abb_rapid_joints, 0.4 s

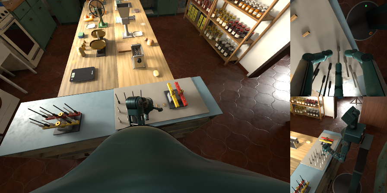R joints -4 1 128 -34 -103 -137, 387 -38 95, 0 0 -100, -58 81 0, 38, tips 0 -28 153, 24 14 152, -24 14 152. Torso joints 753. Base. Camera 98 -7 774, 53 -5 -85, -10 -100 0
MoveAbsJ [-4.2,1.1,128.3,-34.2,-103.0,-137.4], vmax, fine, tool0;
g_MoveTo 38.3;
Set_thumb [0.0,-27.8,152.5];
Set_index [23.6,13.6,152.4];
Set_middle [-23.6,13.6,152.4];
Set_torso [753.4];
Set_base [0.0,0.0,0.0];

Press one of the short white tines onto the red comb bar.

MoveAbsJ [-4.6,1.6,127.9,-34.4,-103.3,-137.3], vmax, fine, tool0;
g_MoveTo 38.6;
Set_thumb [0.0,-27.4,152.0];
Set_index [24.0,13.6,152.5];
Set_middle [-24.0,13.6,152.5];
Set_base [-0.1,0.0,0.0];
